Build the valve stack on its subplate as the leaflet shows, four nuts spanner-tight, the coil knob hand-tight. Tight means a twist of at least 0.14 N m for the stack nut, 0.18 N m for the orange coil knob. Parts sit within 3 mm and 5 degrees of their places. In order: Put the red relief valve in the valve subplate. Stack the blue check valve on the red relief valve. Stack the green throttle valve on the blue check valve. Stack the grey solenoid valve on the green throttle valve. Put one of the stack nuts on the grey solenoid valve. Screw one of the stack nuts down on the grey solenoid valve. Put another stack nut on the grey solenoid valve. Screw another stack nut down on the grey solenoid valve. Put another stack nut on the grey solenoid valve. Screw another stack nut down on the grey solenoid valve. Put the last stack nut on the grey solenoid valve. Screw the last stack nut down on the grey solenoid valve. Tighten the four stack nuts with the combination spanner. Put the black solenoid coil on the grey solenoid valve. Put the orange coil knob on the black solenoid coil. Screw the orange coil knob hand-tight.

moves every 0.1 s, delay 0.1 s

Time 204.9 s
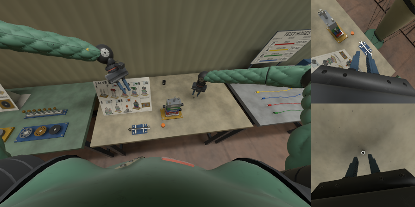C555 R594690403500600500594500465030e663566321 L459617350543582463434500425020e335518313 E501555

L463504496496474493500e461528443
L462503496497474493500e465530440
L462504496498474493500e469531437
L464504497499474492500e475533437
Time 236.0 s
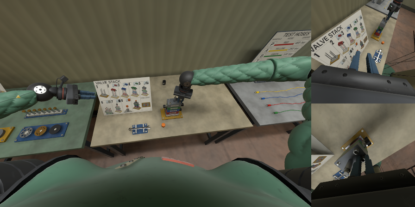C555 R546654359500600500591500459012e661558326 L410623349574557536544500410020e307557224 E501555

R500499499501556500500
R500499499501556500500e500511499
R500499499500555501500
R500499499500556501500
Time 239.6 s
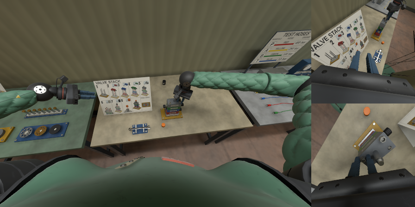C555 R546654359500600500407500537020e664577319 L410623349574557536544500410020e307557225 E501555

R501499499500445500500
R501499498500444500500e496487508
R501498499500445500500
R501498499500445500500
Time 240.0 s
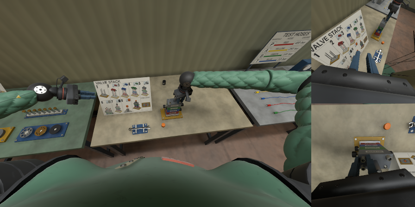C555 R546654359500600501410500457020e664572321 L410623349574557536544500410020e307557225 E501555

R501499499500444500500
R501499499500443500500e494489508
R501499499500445500500
R501498499500445500500e494488508
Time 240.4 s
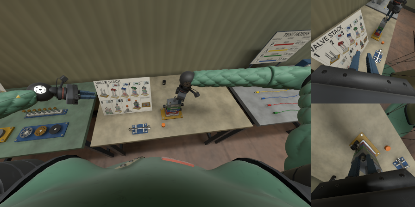C555 R546654359500600500479500402020e663566323 L410623349574557536544500410020e307557225 E501555

R501499498500444500500
R501498499500445500500e494487508
R501499499500445500500
R501498499500444500500
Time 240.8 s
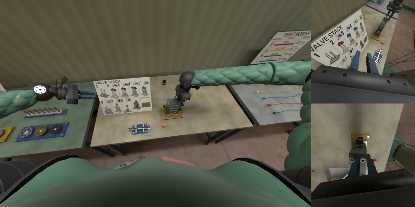C555 R546654359500600500556500417020e662560325 L410623349574557536544500410020e307557225 E501555

R501499498500458500500
R501499499501480500500
hold
R501499499500500500500
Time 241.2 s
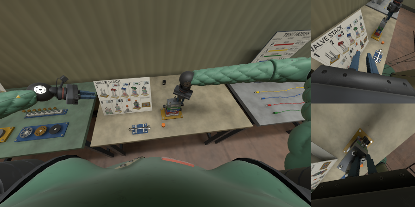C555 R546654359500600500588500453020e662559326 L410623349574557536544500410020e307557225 E501555

hold
R501499499500500500497
hold
hold
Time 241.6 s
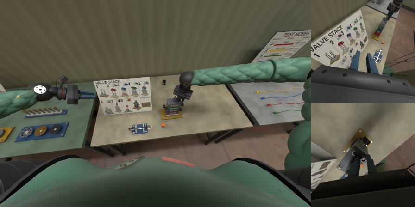C555 R546654359500600500588500453020e661559326 L410623349574557536544500410020e307557225 E501555

R501499499500500500497
hold
R501499499500500500497
hold
R501499499500500500497
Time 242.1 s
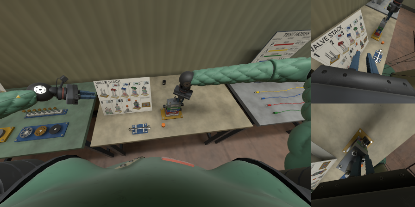C555 R546654359500600500589500453013e661559326 L410623349574557536544500410020e307557225 E501555

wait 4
R501499499500523500500e498503502
R501499499500546500500
R501499499501556500500e501512498
R501499499501556500500
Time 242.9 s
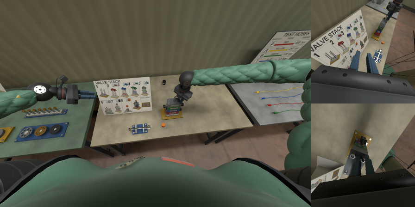C555 R546654359500600500561500421013e662560325 L410623349574557536544500410020e307557224 E501555

R501499499500556501500e500511498
R501499499500557501500
R501499499500557500500
R501499499500556500500e498513499
